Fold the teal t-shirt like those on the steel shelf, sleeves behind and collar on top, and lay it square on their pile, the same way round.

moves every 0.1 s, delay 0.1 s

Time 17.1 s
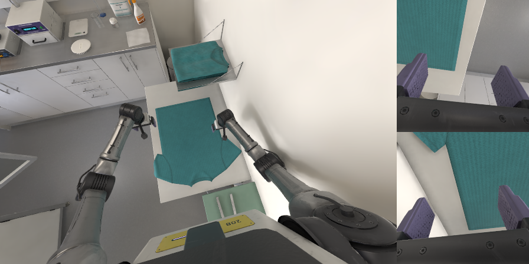C572 R538717328500600500403500476094e579652260 L423684319500600500403500476094e405635239 E486572

hold
B501500503
B502500510
B505500519
B507500529
B510500539
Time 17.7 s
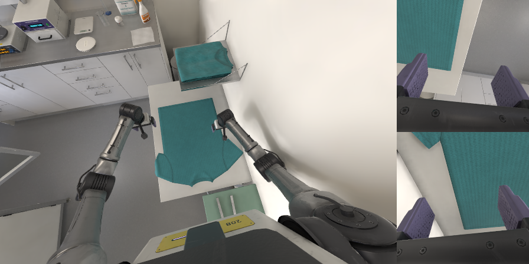C572 R538717328500600500403500476094e579652259 L423684319500600500403500476094e405635239 E486572

B512499548
B514498556
B516498562
B518498568
B520496573
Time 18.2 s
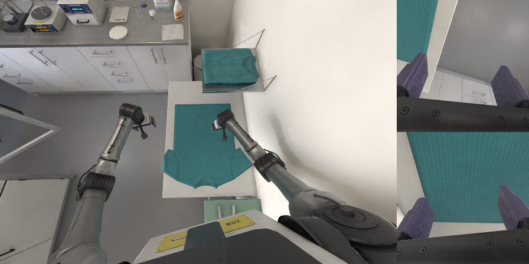C572 R538717328500600500403500476094e579652260 L423684319500600500403500476094e405635239 E486572

B520494577
B521493580
B521492581
B520490582
B519489581
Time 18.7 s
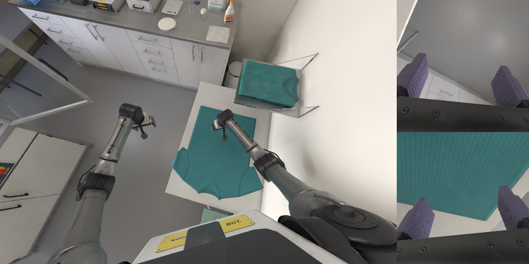C572 R538717328500600500403500476094e579652260 L423684319500600500403500476094e405635239 E486572

B518489578
B516488574
B514488569
B513489564
B511490557
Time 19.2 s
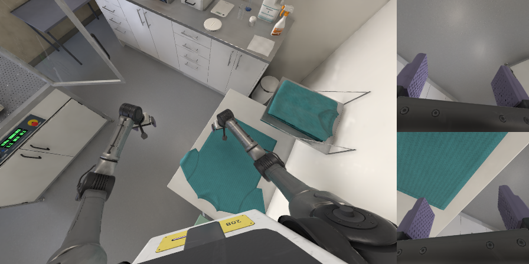C572 R538717328500600500403500476094e579652260 L423684319500600500403500476094e405636239 E486572

B508491549
B506492540
B505494532
B503496522
B501497512
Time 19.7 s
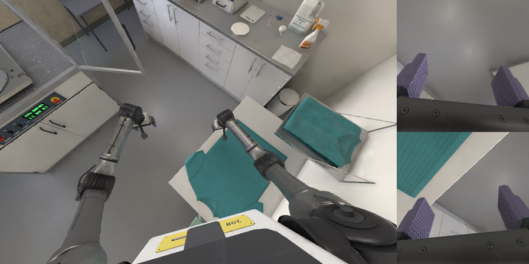C572 R538717328500600500403500476094e579652259 L423684319500600500403500476094e405636239 E486572

hold
hold
hold
hold
hold
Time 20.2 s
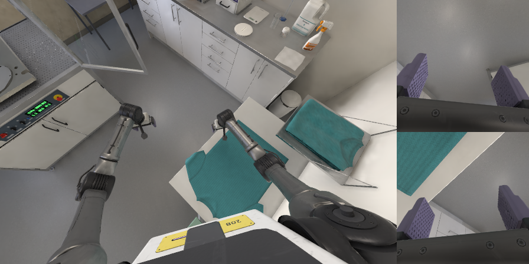C572 R538717328500600500403500476094e579652260 L423684319500600500403500476094e405635239 E486572

hold
R504499502500502500500 L506502496500502500500
R509498504500505500496 L512504491500505500496
R513498505500507500500 L517505486500507500500
R513498506500508500493 L518505485500508500494
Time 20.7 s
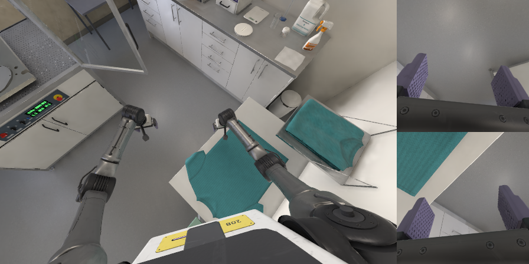C572 R541716329500600500402500482094e580652260 L428686315500600500402500482092e405637237 E486572

R515497508500509500500 L521507483500509500500
R518496509500510500496 L524508481500510500496
R520496509500512500500 L527509479500512500500
R521496510500512500496 L529509478500513500497
R522496511500513500500 L531509476499513500500
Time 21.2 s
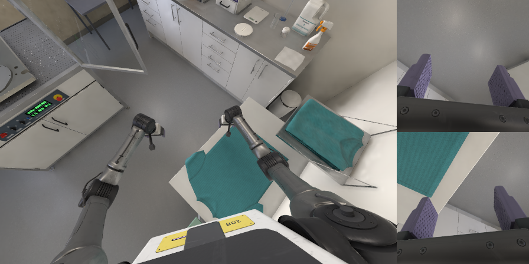C572 R551714334500600500400500502079e583651261 L441690305499600501400499502081e407641231 E486572

R523495511500514500496 L532510475499513499496
R524495511500514500500 L533511474500514499500
R525495512500514500495 L533511473500514500496
R525495513500514499500 L535510473500514500500
R525495512500514499496 L534510474500515500497
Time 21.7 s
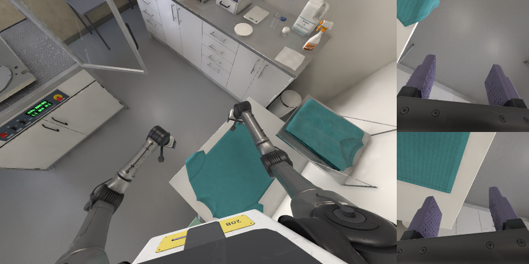C572 R564712340500600499404500528070e585649264 L459695291500600500404500528073e411646225 E486572

R524495511500514500500 L534510474500515500500
R524495511500514500497 L533510474500514500496
R522495511501514500500 L532510475499513500500
R521496511501513500497 L529509477499512500500
R520496510500511500500 L527508479500511499500
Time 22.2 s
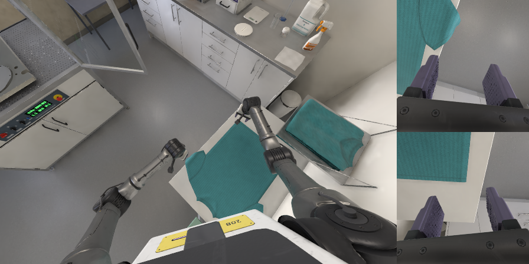C572 R576709346500600500414500552060e588646267 L476701278499600500414500551066e417650222 E486572

R519496509500511500497 L525508480500511499495
R516497508500510500500 L523507482500510500500
R514497507500508500500 L520506484500509500500
R512497506500507499500 L516505487500507500500
R510498504500506499500 L513504490500505500500
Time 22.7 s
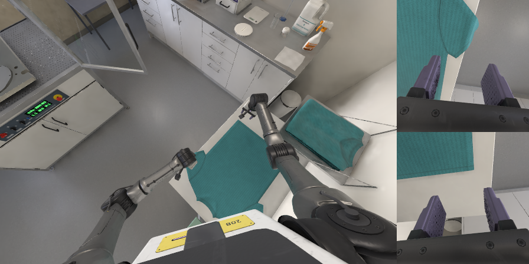C572 R585708351500600500424500566057e589644271 L488704268500600500425500566061e422652220 E486572

R506499503 L508502494500503500500
L503501498
hold
hold
R500501499
R500503499e501503499 L500503500e498502503
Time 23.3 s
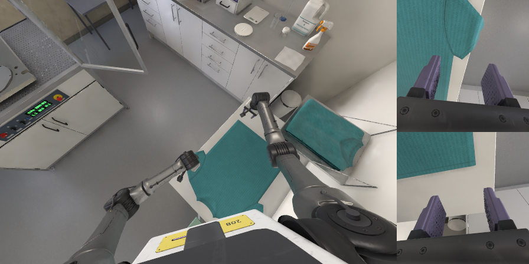C572 R586707351500600500426500568057e589643272 L490705267500600500426500568061e424653220 E486572

R500509500e501509500 L500509500e498507503
R500515500e501515500 L499515500e499515501
R500520500e500519500 L500520499e500519500
R500525500e499521501 L500525500e501521500
R500526500e498521501 L500526500e501522500
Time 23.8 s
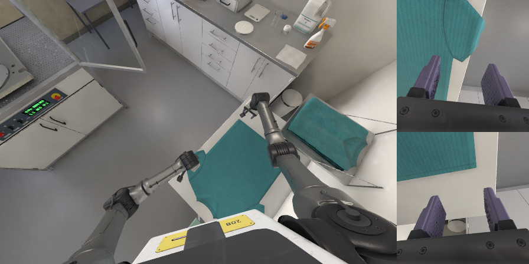C572 R586708351500600500426500568057e589644272 L490706267500600500426500568061e423654221 E486572

R500523500e499521500 L500523500e500521500
R500520500e500521500 L500520500e500521500
R500520500e501521500 L500520500e500521500
R500521500e501521500 L500521500e500521500
R500521500e500521500 L500521500e500521500
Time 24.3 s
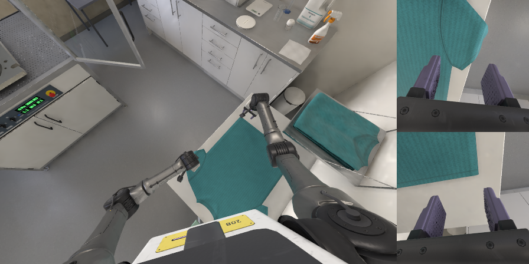C572 R586709351500600500426500568057e589644272 L490706267500600500426500568061e423654221 E486572

R500521500e500521500 L500521500e500521500
R500520500e500521500 L500520500e500521500
R500521500e500521500 L500521500e500521500
R500521500e500521500 L500521500e500521500
R500520500e500521500 L500520500e500521500
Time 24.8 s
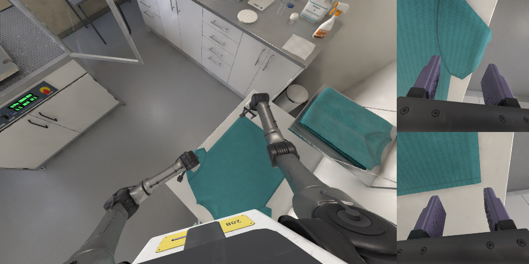C572 R586709351500600500426500568057e589644272 L490707267500600500426500568061e423654221 E486572

R500520500e500521500 L500519500e500521500
R500519500e501521499 L500519500e500521500
R500515500e502521499 L500516500e499520501
R500509500e502515499 L500510500e499514501
hold
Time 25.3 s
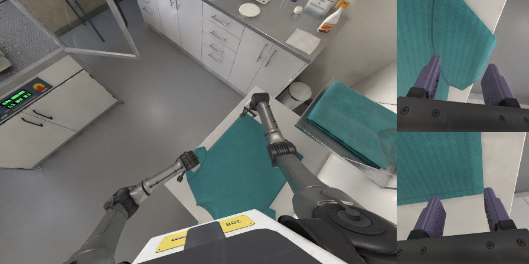C572 R586707351500600500426500568057e590643272 L490705267500600500426500568061e423653221 E486572

hold
hold
R500501500
hold
R500501500 L500501500
R500503500 L500503500
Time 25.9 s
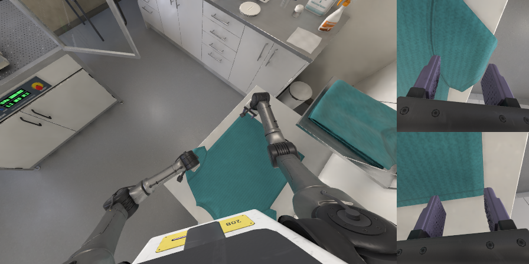C572 R586707351500600500426500568057e590643272 L490705267500600500426500568061e423652221 E486572

R500507500 L500507501
R501511501 L500513502
R502514501 L499518502
R502517501 L499520502499501500500
R501518501500501501500 L499521502
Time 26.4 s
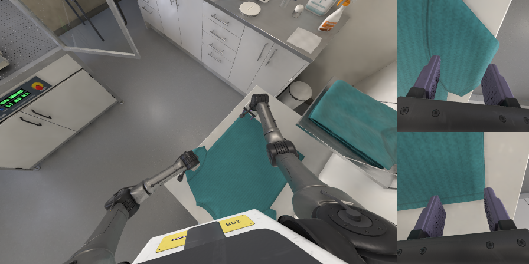C572 R587713352500600500426500568057e588642274 L490711268500600500426500568061e425653221 E486572

R501517501 L500520503
R501514501 L500517502
R501510501 L500512501
R500507500 L499507501
R500503500 L499503501
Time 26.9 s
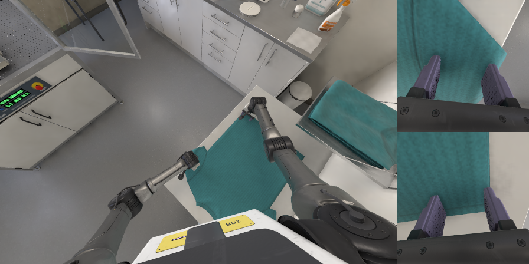C572 R587720352499600500427500568057e585640278 L490720269500600499427500568061e427654221 E486572

hold
hold
hold
R500502500 L500502500
R500504500 L500503500
R500504500 L501503500
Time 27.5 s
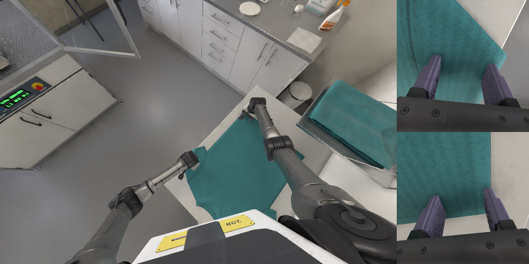C572 R587721352499600500427500568057e584640279 L490721269500600499427500568061e427654221 E486572

R500504500 L500503500
R500504500500500500497 L500503499
R500504500 L500503500500500500497
R500505499 L500503500500500500496
R500504499501500500508 L500502500500500500508
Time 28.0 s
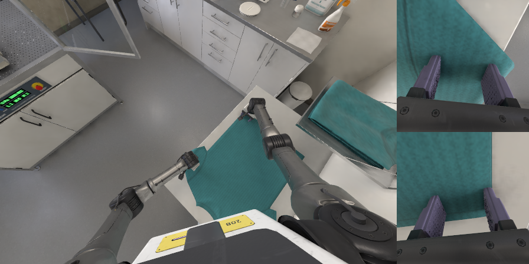C572 R587722352500600499427500568057e583639280 L490722269500600499427500568059e428654221 E486572

L500502499500500500503
R499503498
hold
hold
hold
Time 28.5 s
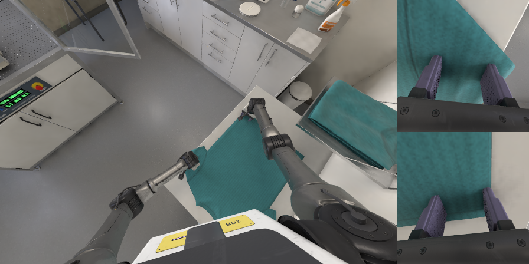C572 R587722352500600500427500568055e584639279 L490722269500600500427500568060e428654221 E486572

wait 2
R500503498500499501492 L500503498500500500490
R500503497 L500503498500500500490
R501504497500500500490 L501502497499500500490
R502504496 L502502496
R501503496500500501490 L502503496500500500490
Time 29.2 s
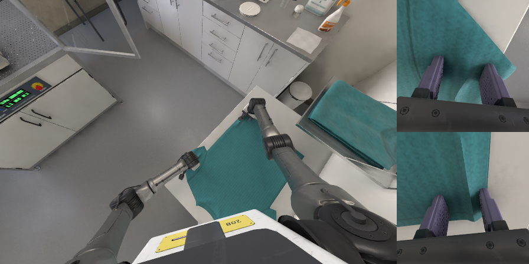C572 R588722352500600500427500568045e584639279 L490722269500600500427500568050e428654220 E486572

R502503495 L502503496500500500490
R503504495500500501490 L503503495500500499490
R503504495 L503502495500500500490
R502504495500500500496 L503503495499500500490
R503505495 L502503496499500500492
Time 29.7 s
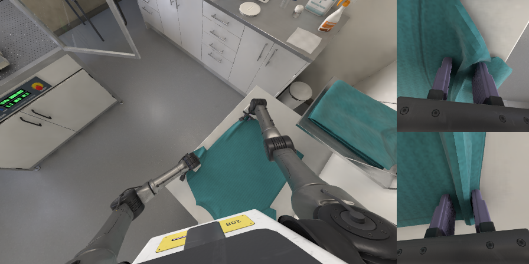C572 R589722351500600500427500568024e585640277 L492722267500600500427500568030e429654220 E486572

R502504495500500500492 L502503495500500500490
R503504494 L502503495
R503505494500500501494 L503503494499500500490
R503505494 L502503495499500500490
R503505494500500500496 L502503495500500500495
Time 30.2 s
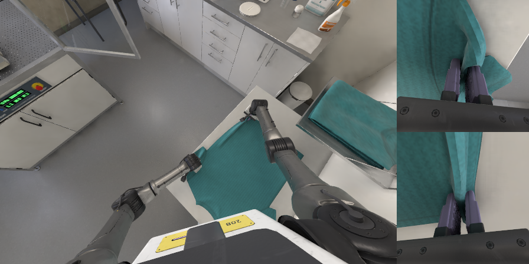C572 R591722350499600500427499568011e587641276 L494722266500600500427500568011e430655219 E486572

R503505493 L502503494
R503504493 L503503494
L503503494
R503505494 L502504494499500500500
hold
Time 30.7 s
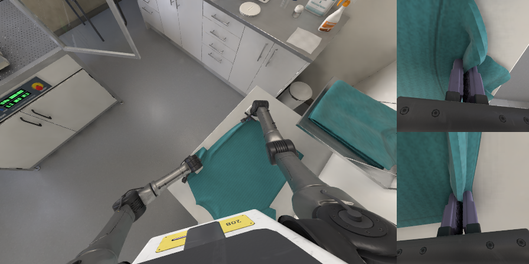C572 R592722349499600501427499568005e588642274 L495722265500600500427500568005e430655218 E486572

hold
L500503496
hold
hold
L500503497
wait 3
R501502495500499501500 L500498497500500501500
R502499495502499502500 L500493496501500502500
R502497496503500504500 L502488496502499503500
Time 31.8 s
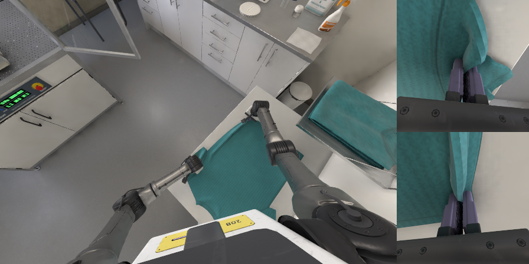C572 R592722348498600502426497568005e589643272 L495721264499600501427499568005e430655218 E486572

R501495498504500505500 L503485497503499503500
R502493499505500505500 L505483497503500503500
R503492497505500505500 L506483494503500504500
R504493496506500506500 L509483491503500504500
R505493495506500507500 L512483489503500504500
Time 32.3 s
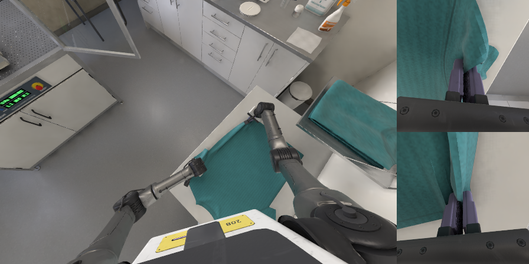C572 R594718346487598512428482567005e593646265 L499711261492599507427489567005e431656217 E486572

R506492494506500507500 L514483487504500504500
R507492494507500507500 L517484485504500505500
R509493493507500507500 L519486482504500505500
R510495492507500508500 L521488480504500505500
R509496492508500508500 L523490479505500505500
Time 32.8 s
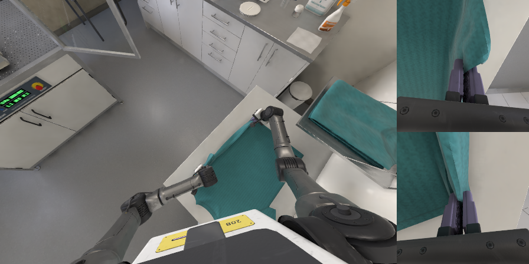C572 R597714343475594523431466564005e599648255 L507704253484598514428479566005e439657215 E486572

R509497491508500508500 L524493478505501505500
R510497490507500508500 L524497477504501505500
R510499490507500508500 L524500478504500505500e524502495
R510500492508500508500 L523503479504500505500
R509502492507500508500 L521506480505500505500
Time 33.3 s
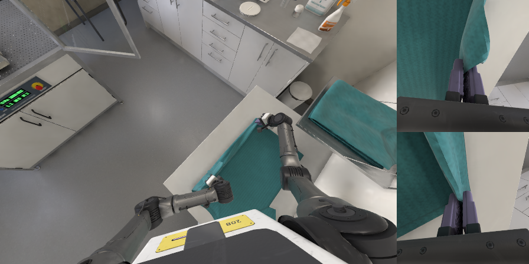C572 R603713338461585535437448558005e602650246 L520702241475594522431467564005e452659211 E486572

R508503492507500508500 L519509481505500504500
R507504493507500508500 L517511483504500504500
R505504494507500507500 L515512486503500504500
R504504496506500506500 L513513488503500504500
R504504496505500506500 L510513491504500504500
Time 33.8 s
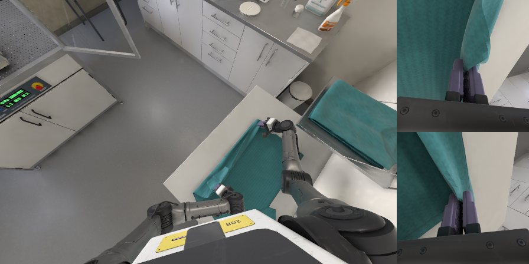C572 R606715335450574545445433550005e602650243 L529708233468590529434457561005e464659207 E486572

R504504497505500506500 L507513493504500504500
R502504498505500505500 L505513495503500503500
R501504499505501505500 L503512496502500503500
R500504500504500505500 L502511498502500502500
R500503500503500504500 L501509499502500502500
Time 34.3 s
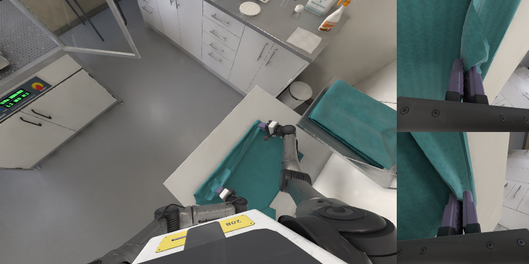C572 R607717334443564551453424544005e601650244 L532715230462586534437449559005e470658205 E486572

R500501500502500502500 L500506500
hold
R500501500
hold
hold
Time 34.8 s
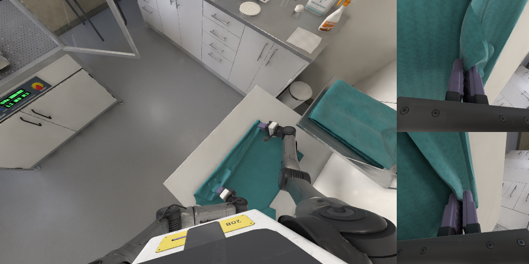C572 R607718334442562553454422543005e601650245 L532716230461585535437448558005e471658205 E486572

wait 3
L498500502
R499499501 L496501503
R498498502 L494502505
R497498502 L493502506
R497498502 L493501506
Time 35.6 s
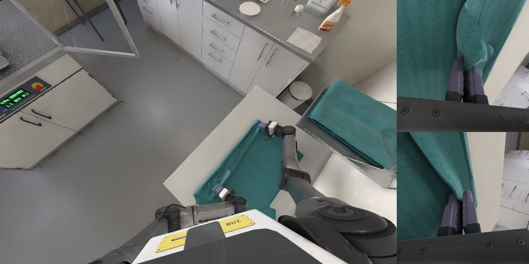C572 R607717334442563553454422543005e601650245 L530717232461585535437448558005e469658206 E486572

R498499502 L495501505
L497501503
hold
L500500500
hold
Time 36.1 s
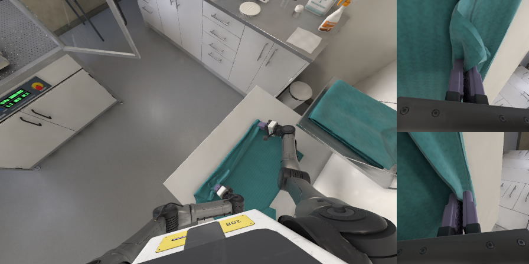C572 R606717335442563553454422543005e601650245 L528717233461585535437448558005e467658206 E486572

hold
R500499500500500500512 L500499500500500500514
R500499500500500500523 L500499500500500500527
R500499500 L500498500
R500498500
L500499500
R500499499500500500511 L500499500500500500529
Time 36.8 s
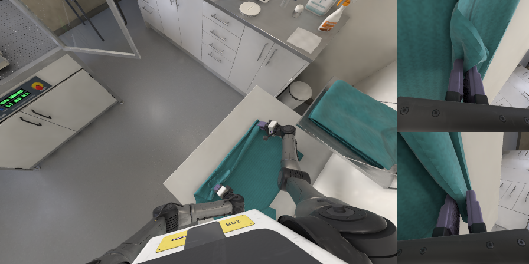C572 R606716335442563553454422543023e601651245 L528716233461585535437448558005e467658206 E486572

R502497498 L501496499
R504494495500500500503 L503492497500500500523e500500503
R508490493 L505487495
R510487491500500500504 L507483494500500500509
R512484490 L508480492
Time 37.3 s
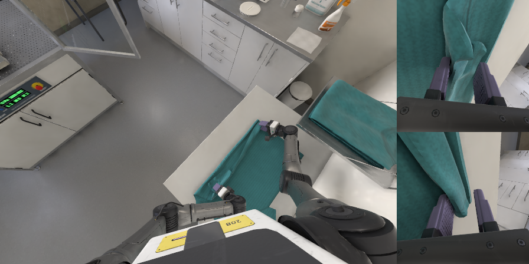C572 R609712333442563553454422543036e603651240 L530712232461585535437448558040e468658207 E486572

R512484489500500500504 L509479492500500500503
R512484489 L509479493
R512485489 L508480493
R509487491 L506484494
R506491494 L504489496
